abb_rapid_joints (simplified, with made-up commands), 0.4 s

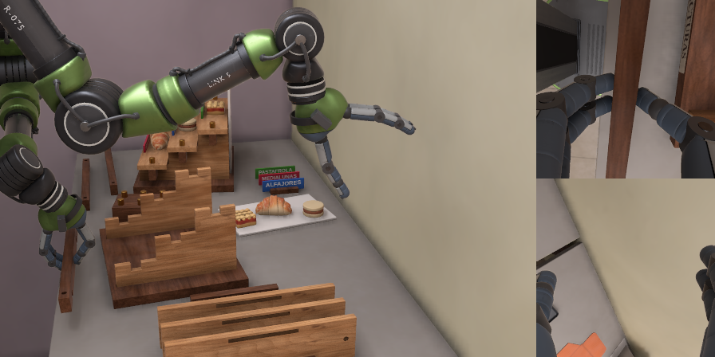R joints 11 23 95 0 -109 0, 692 -344 372, 74 -15 -65, 64 -13 76, 126, tips 0 -75 146, 12 74 147, -12 74 147. L joints -87 -12 90 140 89 89, 168 -20 77, -1 21 -98, 100 3 0, 14, tips 0 15 144, 12 -16 147, -12 -16 147. Torso joints 816. Base. Camera 308 -1334 753, 19 91 -37, 98 -21 0
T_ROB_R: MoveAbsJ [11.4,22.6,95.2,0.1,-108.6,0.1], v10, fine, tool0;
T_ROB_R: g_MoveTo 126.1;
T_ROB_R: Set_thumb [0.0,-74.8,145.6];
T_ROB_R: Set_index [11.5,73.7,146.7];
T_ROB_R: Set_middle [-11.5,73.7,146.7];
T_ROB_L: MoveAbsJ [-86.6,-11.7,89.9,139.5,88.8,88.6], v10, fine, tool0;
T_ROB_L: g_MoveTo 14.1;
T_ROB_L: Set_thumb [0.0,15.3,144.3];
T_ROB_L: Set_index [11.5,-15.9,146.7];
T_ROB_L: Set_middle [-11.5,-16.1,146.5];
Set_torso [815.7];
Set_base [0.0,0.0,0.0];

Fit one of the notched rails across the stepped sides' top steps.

T_ROB_R: Set_index [11.5,73.6,146.8];
T_ROB_R: Set_middle [-11.5,73.6,146.8];
T_ROB_L: MoveAbsJ [-69.6,-14.9,103.6,139.3,87.1,69.7], v300, fine, tool0;
T_ROB_L: g_MoveTo 0.0;
T_ROB_L: Set_thumb [0.0,-5.3,134.7];
T_ROB_L: Set_index [11.5,1.7,140.0];
T_ROB_L: Set_middle [-11.5,1.5,139.9];
Set_base [-0.1,0.1,0.0];
